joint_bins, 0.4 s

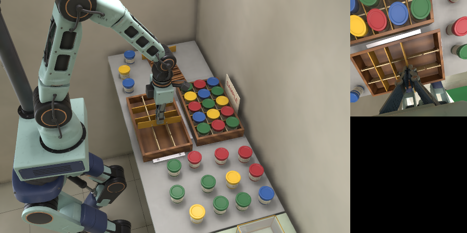R joints -7 16 6 130 -2 39 8, 361 73 78, -7 -1 -100, 10 -99 0, 2. Torso joints 315. Base. Camera 255 -836 1130, 12 65 -75, 98 -18 0

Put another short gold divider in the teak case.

126 127 127 139 126 108 131 0 128 128 128 128
